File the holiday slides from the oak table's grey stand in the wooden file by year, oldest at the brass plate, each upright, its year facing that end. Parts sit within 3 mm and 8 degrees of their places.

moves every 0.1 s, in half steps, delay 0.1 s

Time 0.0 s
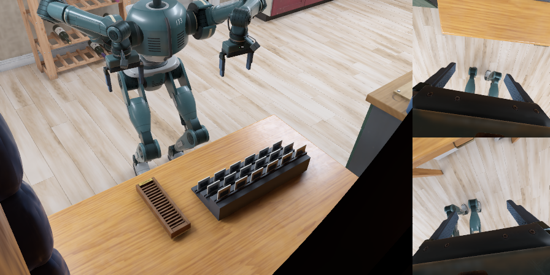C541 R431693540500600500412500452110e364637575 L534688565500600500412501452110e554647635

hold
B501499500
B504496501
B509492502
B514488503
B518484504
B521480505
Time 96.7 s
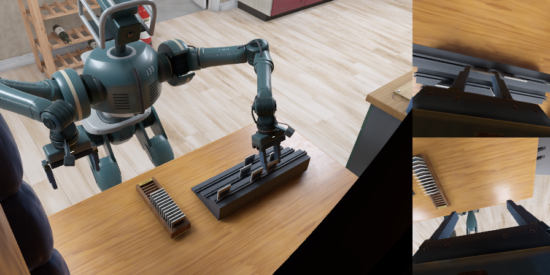C541 R416693425500600500419500442110e348641457 L565724476520594473419501441049e553667565

L483422488
L462416481e483456479
L428452475
L398492475
L382514474
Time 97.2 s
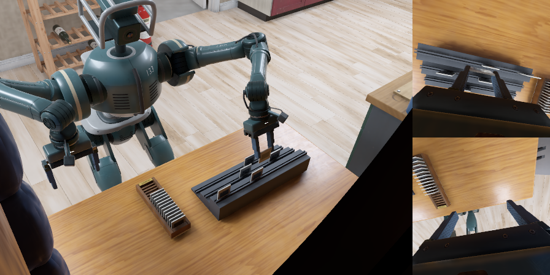C541 R416693425500600500419500442110e348641457 L549710471521594473419501441049e549658559

L382516474
L382518474e473480442
L382518474
L382516474
L382516474
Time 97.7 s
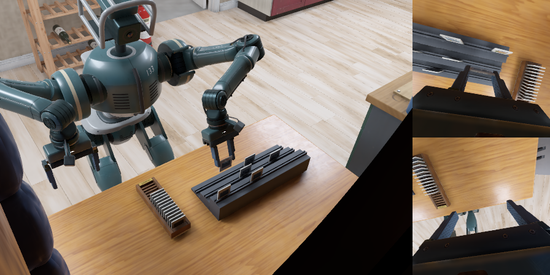C541 R416693425500600500419500442110e348641457 L517714463521594473419501441049e541654543

L384516475
L384518475e442488429
L384518475e433490429
L384516475
L382516476
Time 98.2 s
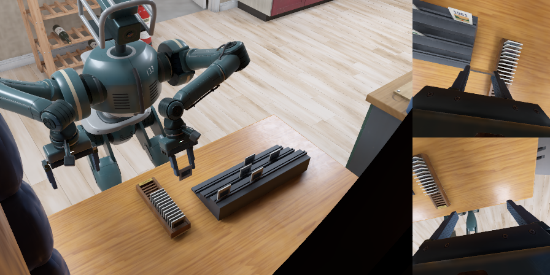C541 R416693425500600500419500442110e348641457 L485719456522594473419502441049e524651523

L390518478
L424528484
L459534493
L484524497
hold
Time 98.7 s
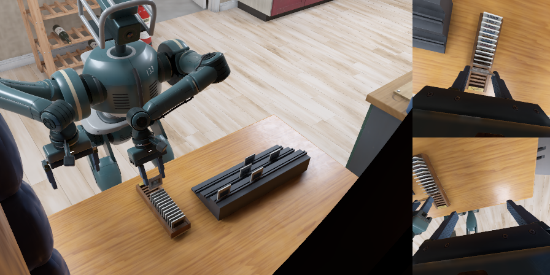C541 R416693425500600500419500442110e348641457 L466726452522594473419501441049e511655512

hold
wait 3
L502500501
hold
hold
hold
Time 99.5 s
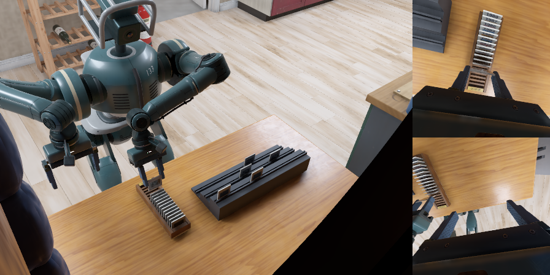C541 R416693425500600500419500442110e348641457 L467726452521594472419501441049e511655512

L498528499
L498552499
L498552499
L500538500
L499528502
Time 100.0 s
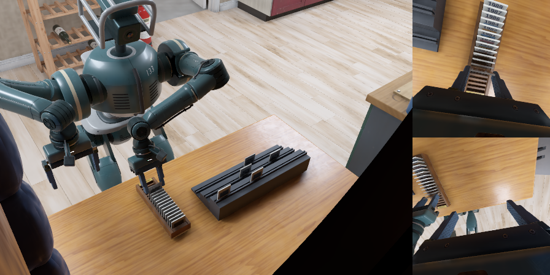C541 R416693425500600500419500442110e348641457 L466736452522594473419501441049e511660510

L500522500
L500516500
L500510500
hold
L500502500
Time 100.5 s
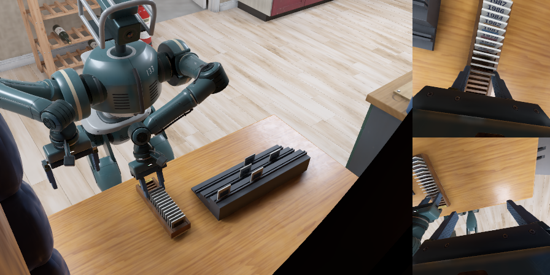C541 R416693425500600500419500442110e348641457 L466739452522594472419501441049e511662509

hold
hold
L500502500500500500510
hold
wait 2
L500482500
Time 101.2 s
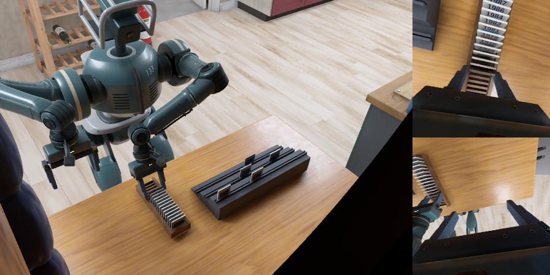C541 R416693425500600500419500442110e348641457 L466740452522594472419501441059e510662509

L500450500e499468513
L527436503
L574450511
L607468514
L617478517
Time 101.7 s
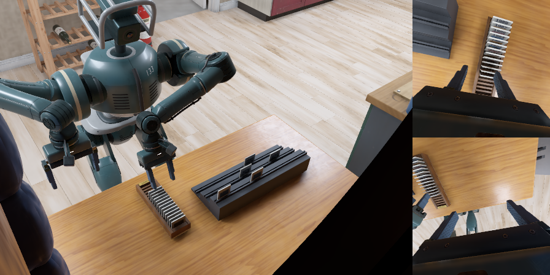C541 R416693425500600500419500442110e348641457 L480727454521594472419501441059e521655518

L619480517
L619482517
L619482517
L619482517e551502568
L619482517e544504565
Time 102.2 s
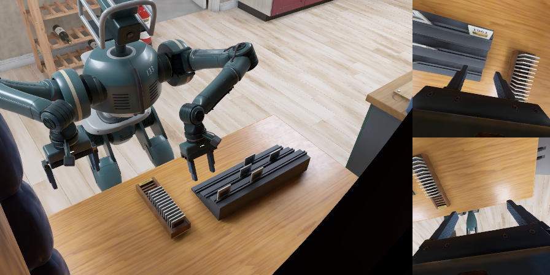C541 R416693425501600500419500442110e348641457 L513722460521594473419501441059e539655538

L617482517e539510561
L621482518e533512558
L621482518
L603488515
L574500511
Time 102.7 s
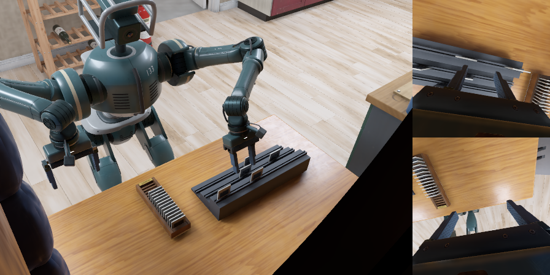C541 R416693425500600500419500442110e348641457 L545717465520594473419501441059e548659553

L545506507
hold
L504500502
hold
hold
L498518499
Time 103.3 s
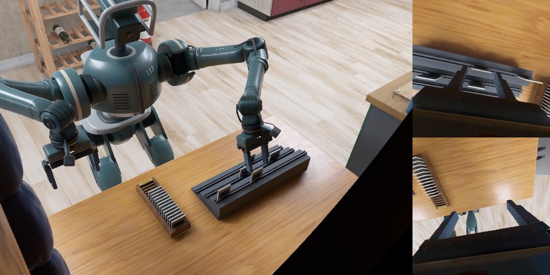C541 R416693425500600500419500442110e348641457 L551718466521594473419501441059e549661555

L498536499
L500540500
L500530500
L500516500
hold
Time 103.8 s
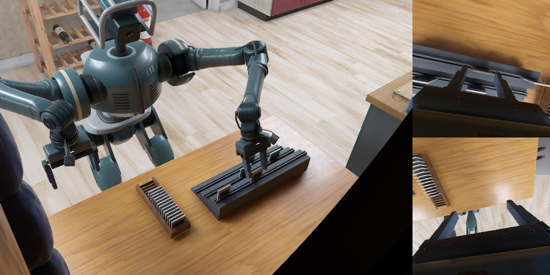C541 R416693425500600500419500442110e348641457 L551726466521594473419501441059e550664554

hold
hold
L500500500500500500486
hold
hold
hold
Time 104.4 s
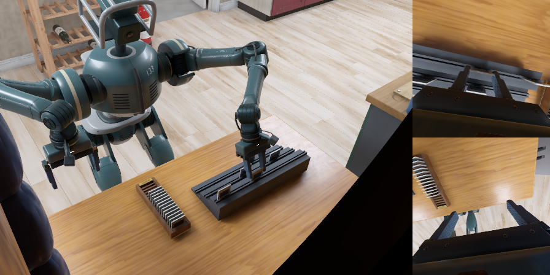C541 R416693425500600500419500442110e348641457 L551726466521594473419501441050e550664554

L500486500
L500460500500500500495
L477456488e487474485
L435478463e476478455
L400500458e469482441
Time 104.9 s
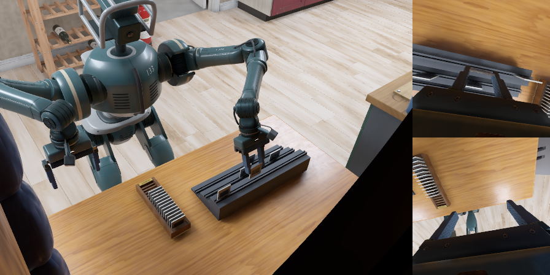C541 R416693425500600500419500442110e348641457 L544719462521594473419501441049e547660550

L384508475e469482447
L379506488e468480453
L377506492
L374508493
L374508493
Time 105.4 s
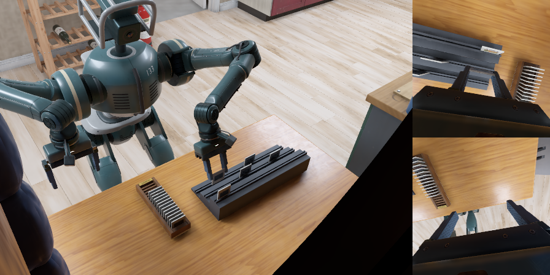C541 R416693425500600500419500442110e348641457 L511721457522594473419502441049e537655535

L376506494
L376508494
L377508492e428488440
L375508491
L391508496
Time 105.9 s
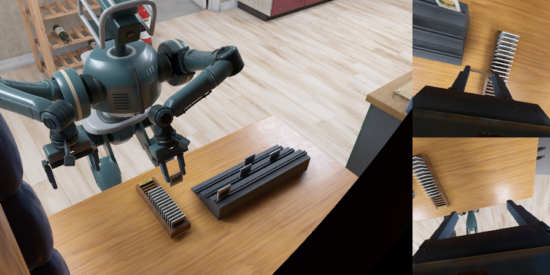C541 R416693425500600500419500442110e348641457 L477723455522594473419502441049e518652518

L419512500
L452510499
L481504498
L497502501
hold
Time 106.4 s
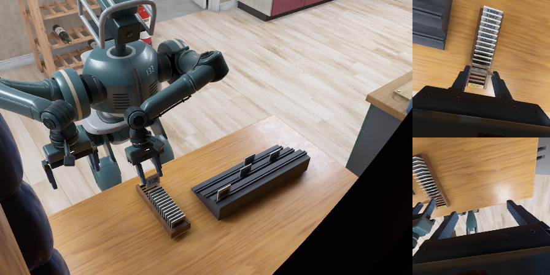C541 R416693425500600500419500442110e348641457 L465725454522594472419501441049e510653513

hold
L500528500
L497554501
L497552501
L499536502
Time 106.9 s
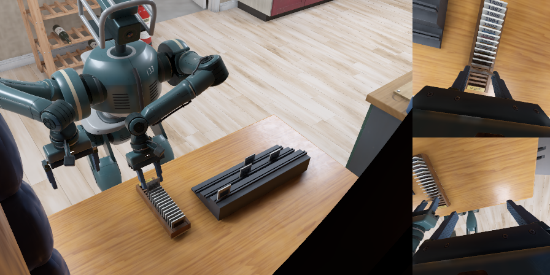C541 R416693425500600500419500442110e348641457 L464734455522594473419501441049e510657510

L500528500
L500522500
L500516500
L500510500
hold
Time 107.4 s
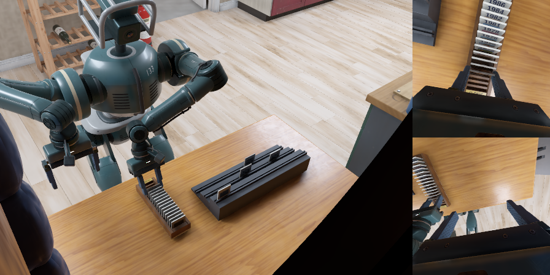C541 R416693425500600500419500442110e348641457 L465739455522594472419501441049e509660509

L500502500
hold
hold
L500502500500500500510
hold
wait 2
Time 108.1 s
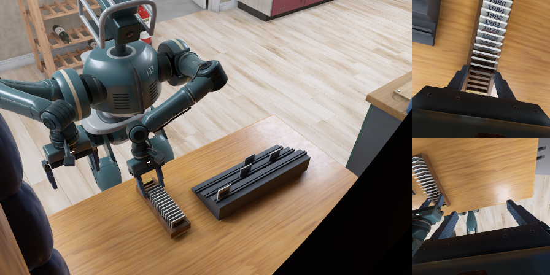C541 R416693425500600500419500442110e348641457 L465740455522594472419501441059e509660509

L500482500
L500452500
L525442507
L566456518e552468545
L598474526
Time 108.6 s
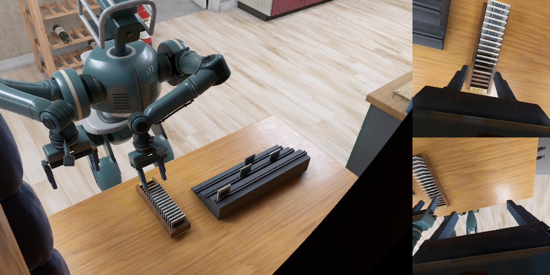C541 R416693425501600500419500442110e348641457 L471729456522594472419501441059e515654515

L610486529
L610492529
L610494529
L611494531
L611492531e558504578
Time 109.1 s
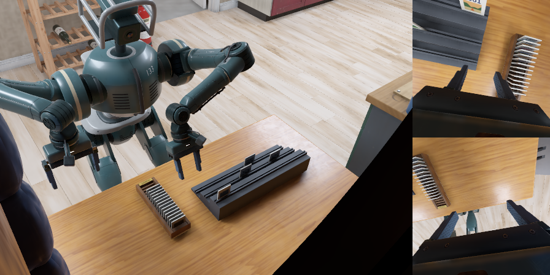C541 R416693425501600500419500442110e348641457 L502727465521594472419501441059e536654535

L612492529e550506579
L610492529e543512576
L612494529e537516575
L612494529e532520571
L597498527e524518559
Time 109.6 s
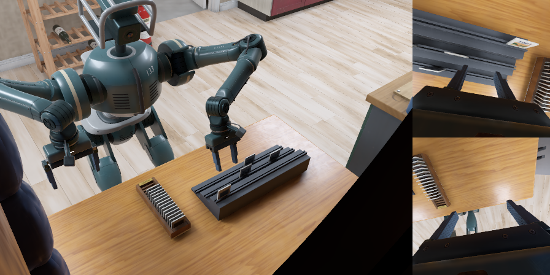C541 R416693425501600500419500442110e348641457 L533725474521594472419501441059e548658557

L570506520
L542506510
L515504505
hold
hold
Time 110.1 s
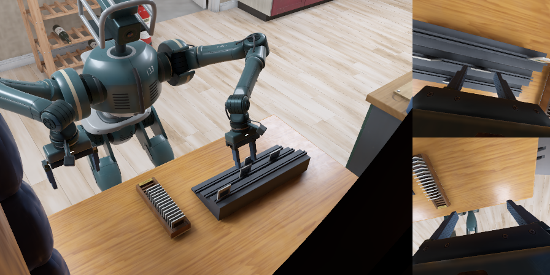C541 R416693425500600500419500442110e348641457 L543726477521594473419501441059e551660563

hold
hold
hold
L499500497
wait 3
L499518502502500501500
L499536502
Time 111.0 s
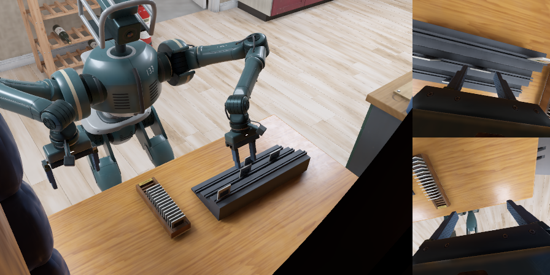C541 R416693425500600500419500442110e348641457 L543726476521594473419501441059e551661562

L500540500
L500530500
L500516500
L500504500
hold
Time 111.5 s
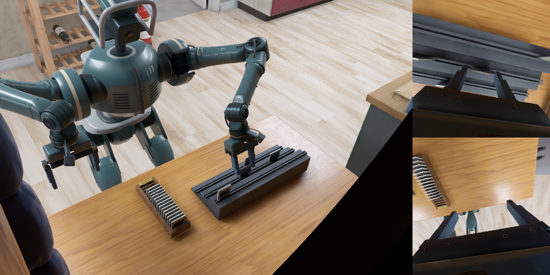C541 R416693425500600500419500442110e348641457 L543734477521594473419501441059e551663561

hold
L500500500500500500486
hold
hold
hold
L500496500
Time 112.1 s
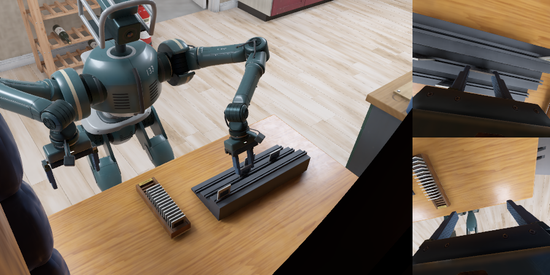C541 R416693425500600500419500442110e348641457 L543734477521594473419501441049e551663561

L500474500500500500495
L493454495
L460460476e482472470
L421480456e472472435
L398492458e469478427
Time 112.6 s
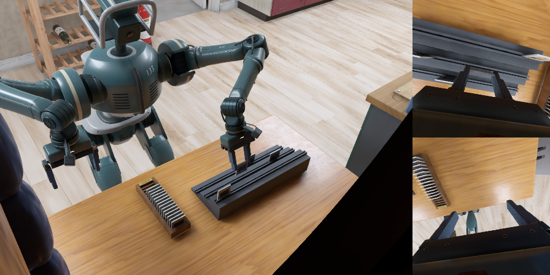C541 R416693425500600500419500442110e348641457 L534726471521594473419501441049e548658554

L388496471e464478432
L387496479
L384496480
L384496480
L384496480
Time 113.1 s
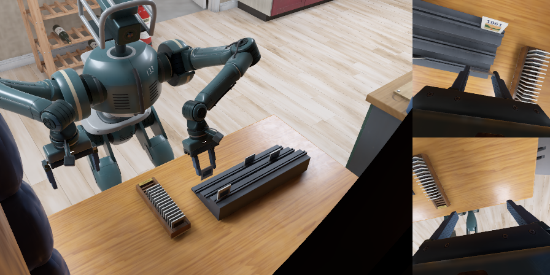C541 R416693425500600500419500442110e348641457 L502725464522594473419502441049e536653535

L387496479e433484433
L385498478
L385498478
L391500480
L414504486
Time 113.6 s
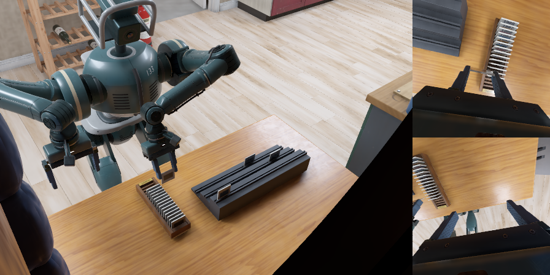C541 R416693425500600500419500442110e348641457 L471724458522594473419502441049e515651517

L442508492
L471506496
L492502499
hold
hold
hold
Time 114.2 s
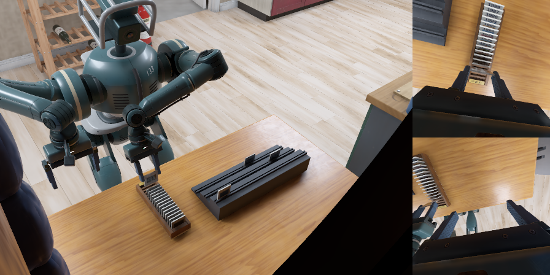C541 R416693425500600500419500442110e348641457 L463725457521594473419501441049e510652513

hold
L502502501
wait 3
L500526500
L497552501
L497552501
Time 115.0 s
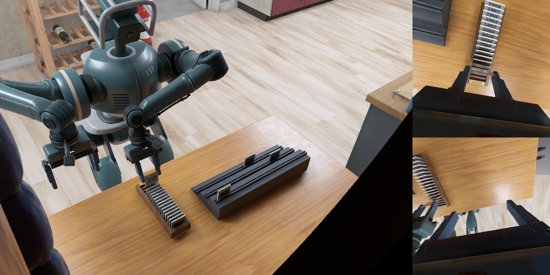C541 R416693425500600500419500442110e348641457 L463730457522594473419502441049e509655512

L498538499
L500528500
L500522500
L500516500
L500510500
